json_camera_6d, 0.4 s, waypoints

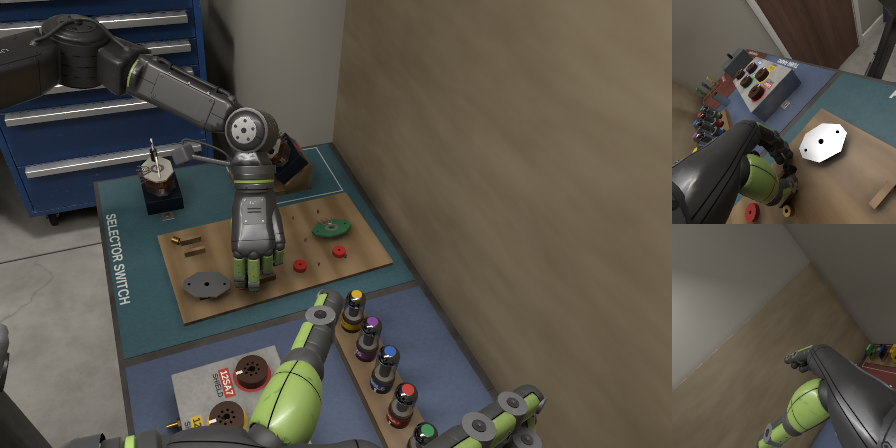R 44 71 291, 54 -43 72, 83 39 -39, 96, tips 15 -12 123, 21 106 124, 4 106 125, -13 107 122, -28 104 102. L -140 77 848, -9 72 69, -14 -69 71, 22, tips 15 -29 124, 24 -65 126, 6 -66 125, -10 -40 66, -22 -39 59. Base. Camera 684, 9 -72 -69
{"right": {"position": [0.044, 0.071, 0.291], "rotation": [0.114, -0.810, -0.575, 0.833, 0.394, -0.390], "gripper": 0.096, "thumb": [0.015, -0.012, 0.123], "index": [0.021, 0.106, 0.124], "middle": [0.004, 0.106, 0.125], "ring": [-0.013, 0.107, 0.122], "little": [-0.028, 0.104, 0.102]}, "left": {"position": [-0.140, 0.077, 0.848], "rotation": [-0.986, 0.037, -0.165, -0.144, -0.693, 0.707], "gripper": 0.022, "thumb": [0.015, -0.029, 0.124], "index": [0.024, -0.065, 0.126], "middle": [0.006, -0.066, 0.125], "ring": [-0.010, -0.040, 0.066], "little": [-0.022, -0.039, 0.059]}, "base": [0.000, 0.000, 0.000]}

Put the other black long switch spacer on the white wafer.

{"right": {"position": [0.044, 0.071, 0.291], "rotation": [0.114, -0.811, -0.574, 0.833, 0.393, -0.390], "gripper": 0.096, "thumb": [0.015, -0.012, 0.123], "index": [0.021, 0.106, 0.124], "middle": [0.004, 0.106, 0.125], "ring": [-0.013, 0.107, 0.122], "little": [-0.028, 0.104, 0.102]}, "left": {"position": [-0.140, 0.077, 0.848], "rotation": [-0.986, 0.037, -0.165, -0.144, -0.693, 0.706], "gripper": 0.008, "thumb": [0.015, -0.035, 0.124], "index": [0.024, -0.055, 0.125], "middle": [0.007, -0.058, 0.125], "ring": [-0.010, -0.040, 0.065], "little": [-0.022, -0.039, 0.059]}, "base": [0.000, 0.000, 0.000]}
